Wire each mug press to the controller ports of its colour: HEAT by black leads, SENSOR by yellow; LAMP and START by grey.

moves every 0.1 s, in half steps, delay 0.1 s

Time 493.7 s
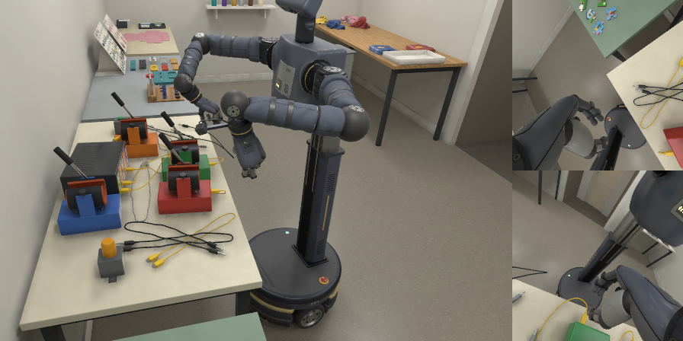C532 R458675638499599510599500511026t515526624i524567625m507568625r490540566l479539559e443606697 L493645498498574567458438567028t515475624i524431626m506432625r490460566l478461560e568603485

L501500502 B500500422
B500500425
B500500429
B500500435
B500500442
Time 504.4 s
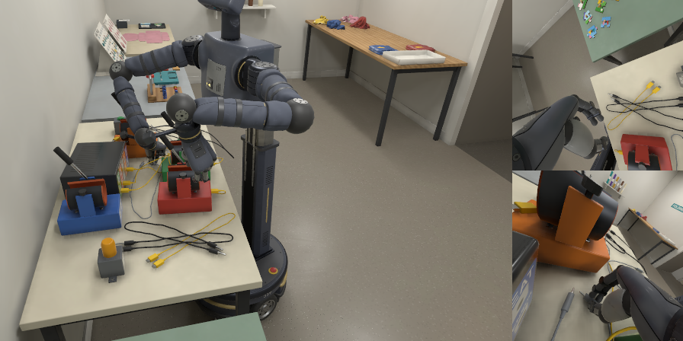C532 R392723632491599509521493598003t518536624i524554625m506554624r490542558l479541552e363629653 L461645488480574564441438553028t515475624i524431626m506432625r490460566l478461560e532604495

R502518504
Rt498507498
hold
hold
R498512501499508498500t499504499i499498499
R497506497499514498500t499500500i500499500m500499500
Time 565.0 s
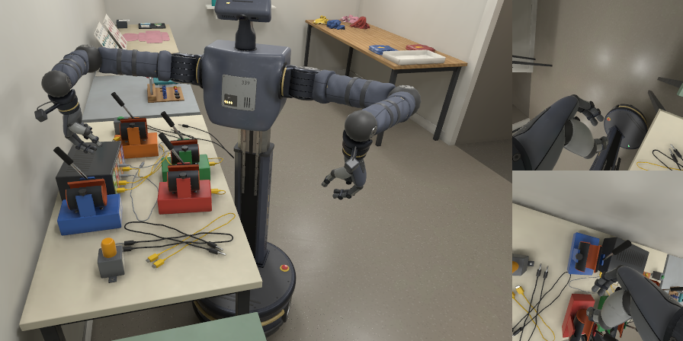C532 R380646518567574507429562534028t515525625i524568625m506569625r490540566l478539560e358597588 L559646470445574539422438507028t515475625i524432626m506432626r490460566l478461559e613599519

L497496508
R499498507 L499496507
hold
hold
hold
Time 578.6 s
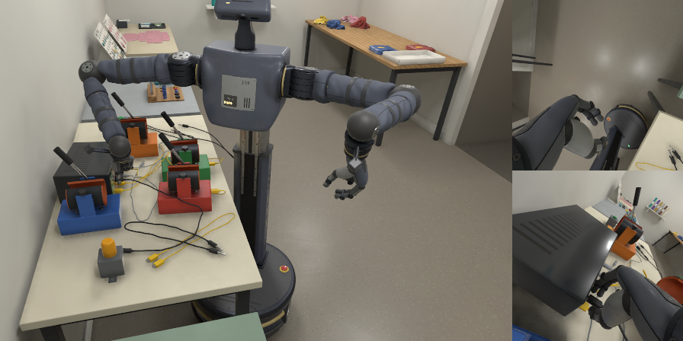C532 R376705567488599497481500598025t513526624i525566625m507566625r490542558l478541552e356612597 L559645470445574538421438506028t515475625i524432626m506432626r490460566l478461559e613599518

R544500505500530500500t501506500i499496500m500496500r500499507l501499506
R537500506501532497500t500505500i500495500m500495500
R524502505501530497500t500505500i500495500m500494500
R510502502499520498500t500504500i500495500m500495500
Ri500495500m500494500
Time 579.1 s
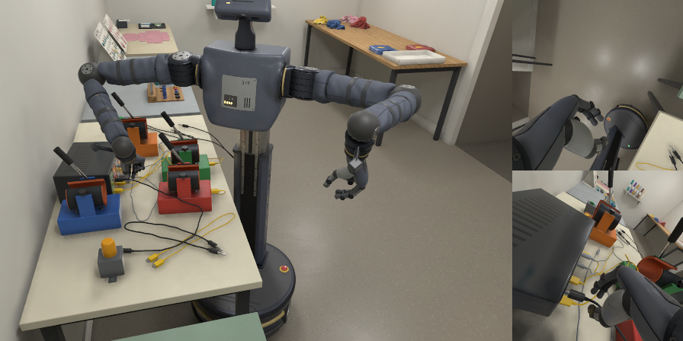C532 R385705568489599501506500600017t515530624i524562625m506562626r490540566l479539560e357614595 L559645470445574538421438506028t515475625i524432626m506432626r490460566l478461559e613599518

R497500499t500504500i500495500m500494500
R497500499t500504500i500494500m500494500
R496498500t500504500i500494500m500494500
Rt500505500i500494500m500494500
R491500500t501505500i500494499m500494499
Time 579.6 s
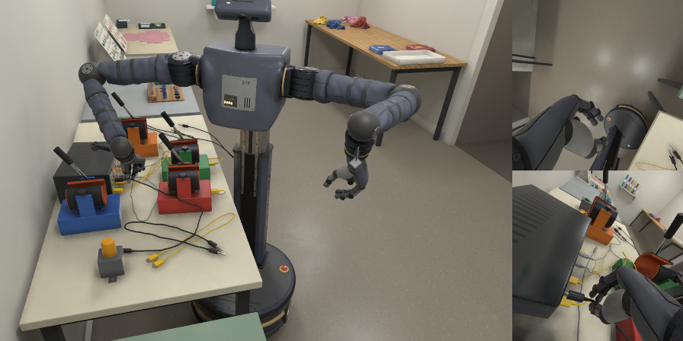C532 R385705568489599501510500600004t514535624i524554626m507553626r490540566l479539560e357613595 L559645470445574538421438506028t515475625i524432626m506432626r490460566l478461559e613599518

R487502499t501507500i500494499m500494499
R482502499t501507498i499496499m499496498
R477502497t502516495i497491497m498491495r500500498l500500498
R472502497t503526490i496487495m498486492r500500497
R470502496t504528489i496486494m499485492l501500497
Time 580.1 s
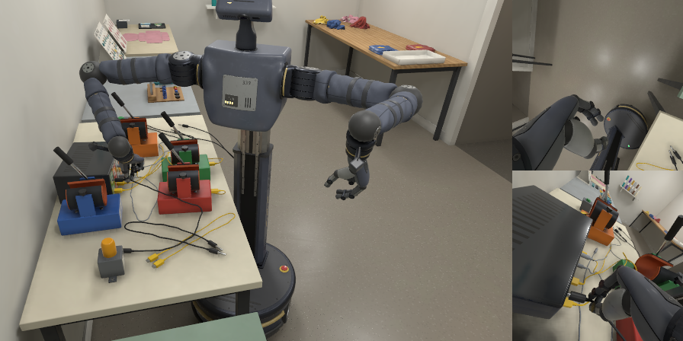C532 R384705568490600501509500600000t513536625i524550626m506551627r490540565l478539559e356613596 L560645470445574538422438506028t515475625i524432626m506432626r490460566l478461559e613599519

R472502495r500500497
R474502496i494489495r500500497l501501497
R478502494
R482502495r500500497l500500498
R487502495l500500498
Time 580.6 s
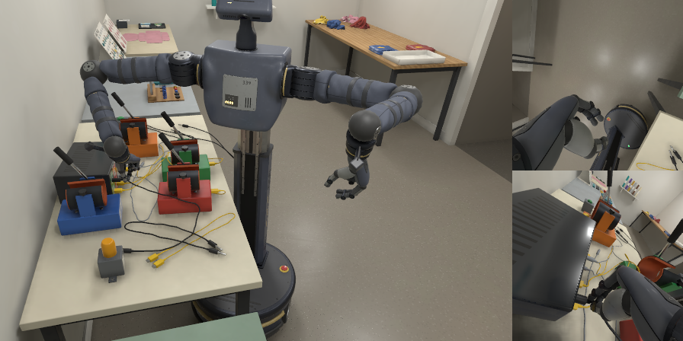C532 R381705568490600501509500600000t512538625i523548625m505551627r490540561l479540555e356613597 L560645470445574538422438507028t515475625i524432626m506432626r490460566l478461559e613599518

R492502497r500501497l500500498
Rl500501498
R492502497r500501498l500501498
Rr500501498
Rl500501499
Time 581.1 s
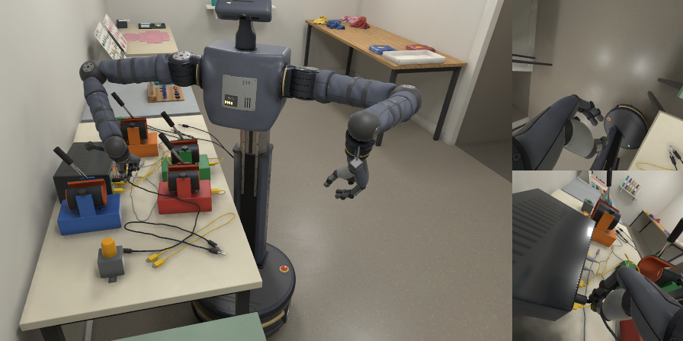C532 R381705568490599501510500600000t512538625i522548625m505551627r490541557l478541552e356613597 L560645470445574538422438507028t515475625i524432626m506432626r490460566l478461559e613599518

R492502497
R497502497t505517494i499495498m501492495r500500501l500500501
R504502498t504501498i502509501m502506498r500499506l501498503
R504502498t503490499i502517501m501515498l501498507
Rt503486500i501520501m500516499
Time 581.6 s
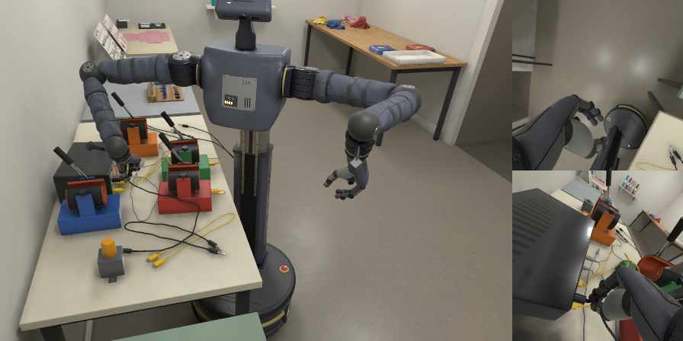C532 R382705568490599501510500600000t513539624i523550625m506553626r490541558l478541553e356613597 L560645470445574538422438507028t515475625i524432626m506432626r490460566l478461559e613599518

R501498502t502486501i500514499m500513500r500500502
Rt501494500i500505499m500505500r500500502l500500502
Rt500499500m500500501r500500502
Rm500499500r500500502
Rm500499500r500500502
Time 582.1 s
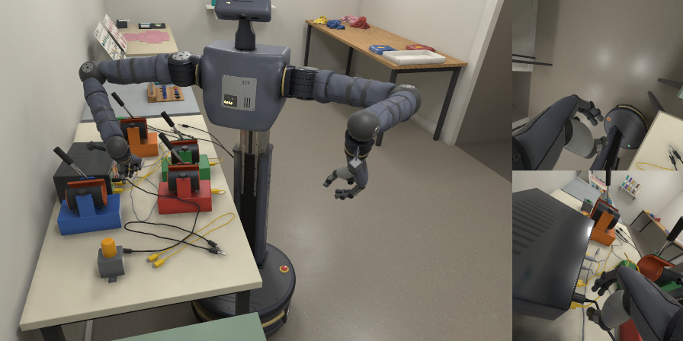C532 R382705568489599501510500600027t515525624i524568625m506568625r490540565l479539559e356613597 L559645470445574538421438507028t515475625i524432626m506432626r490460566l478461559e613599518

Rt500501500
R500496500500498500500t499500500i500501500m500501500
R497482503497488499500
R492464508497476499500t500495500i500505500m500505500
R488446512495460498500t500487500i500513500m500513500
R480434515494446496500t500479500i500520500m500520500
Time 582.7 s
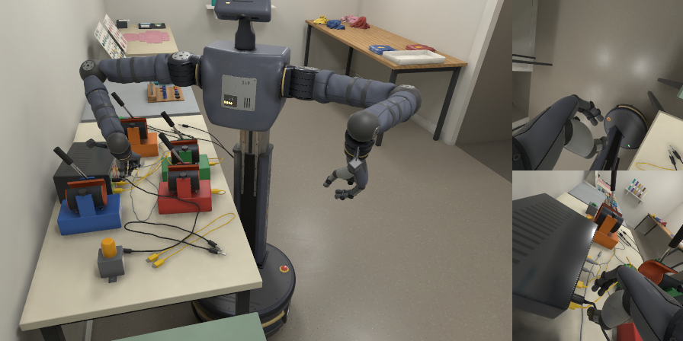C532 R381701569490599499501501600029t515525624i524569625m506569625r490540566l479539559e356612600 L559645470445574539421438506028t515475625i524432626m506432626r490460566l478461559e613599518

R470436515493438494500t500475500i500524500m500525500
R460446513493436494500t500473499i500525499m500526500
R446462512493436494500
R435478511495436493500e531490596
R427492508497436493500e536494589 Le499504498
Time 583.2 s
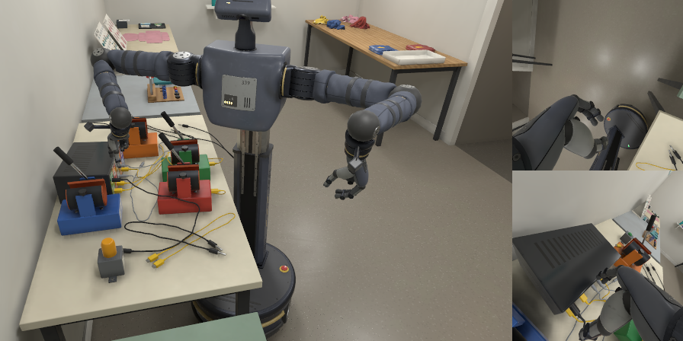C532 R372686572499599488448509585096t515490624i524604625m506604626r490540566l479539559e360606623 L559645470445574539422438506028t515475625i524432626m506432626r490460566l478461559e613599518

R422498506498436490500e537492580
R417502504498436490500e537488569
R412504503499434492500e534488557
R413504505499434494500
R415502504500436491500
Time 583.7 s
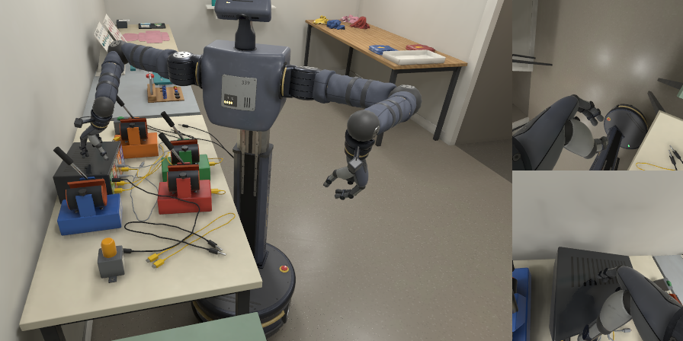C532 R351685573515598491410517541096t515488623i524605624m506606625r490540566l479539559e370604643 L559645470445574538421438507028t515475625i524432626m506432626r490460566l478461559e613599518

R420500502500440491500
R426500501501446493500e504500505
R444502501500458496500e500504500
R463502501501472497500
R482500499500486500500
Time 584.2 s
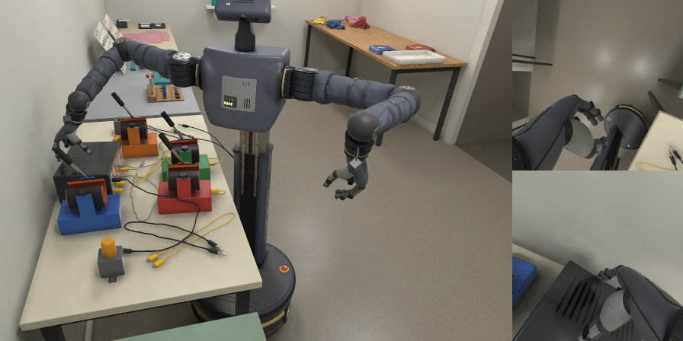C532 R332686575524597502403524492096t515488623i524605624m506606625r490540566l479539559e372603646 L559645470445574539421438506028t515475625i524432626m506432626r490460566l478461559e613600518

hold
hold
hold
hold
hold
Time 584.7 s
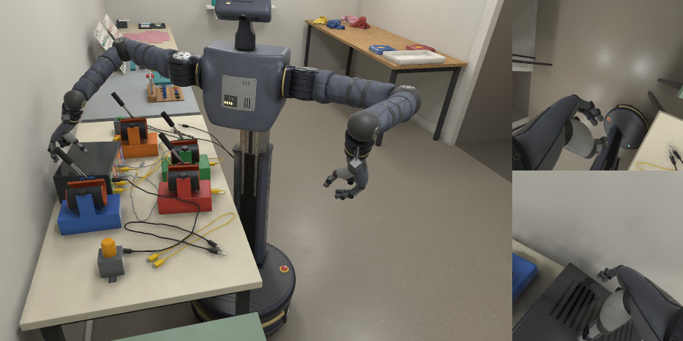C532 R330686575524597503404524486096t515488623i524605624m506606625r490540566l479539559e372602646 L559645470445574538421438507028t515475625i524432626m506432626r490460566l478461559e613600518

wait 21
R498508501
R494516502
R494520501
R494520501
R496520500
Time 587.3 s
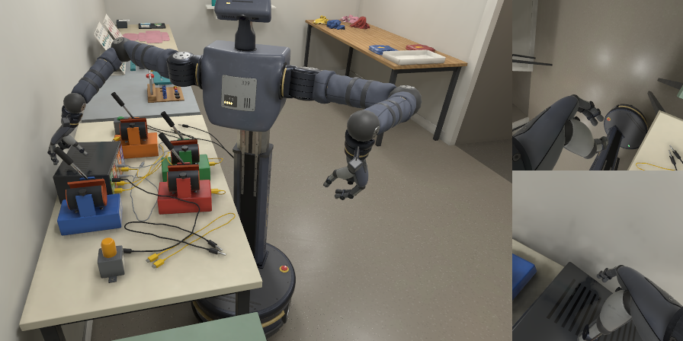C532 R329689575524597503404524486096t515488623i524605624m506606625r490540566l479539559e371602645 L559645470445574538421438507028t515475625i524432626m506432626r490460566l478461559e613600518

R498520501
R503518501
R508516503
R514510503
R519504503500502500500
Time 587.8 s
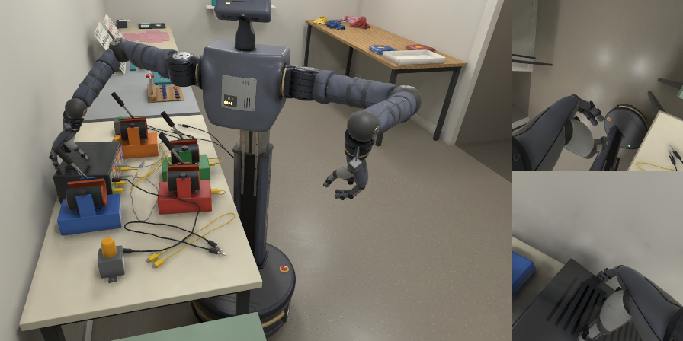C532 R329694575524597503404524486096t515488623i524605624m506606625r490540566l479539559e370602643 L559645470445574538421438506028t515475625i524432626m506432626r490460566l478461559e613600518

R521500504
R524500505i499497501
R527500506m500496501
R532500508i499491503m500493501
R534500509i499488505m499490502
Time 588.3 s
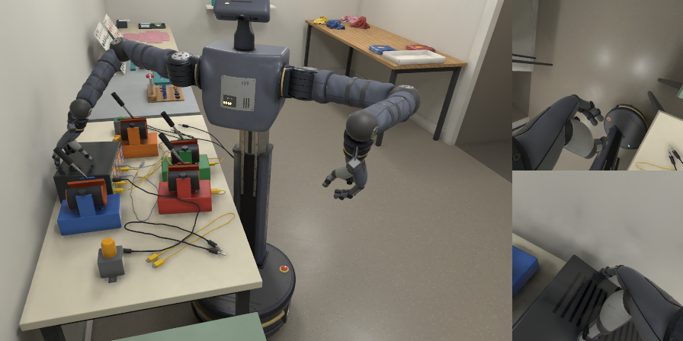C532 R333694576523597503404523487096t515487623i525617619m507616623r490540566l479539559e371602645 L559645470445574539421439506028t515475625i524432626m506432626r490460566l478461559e613600518

R536500508i498484507m499486503e507502510
Ri498479508m499482504e505504507
R529500507i497474510m499478504
Ri497472510m498476504
Ri497470510m498474504
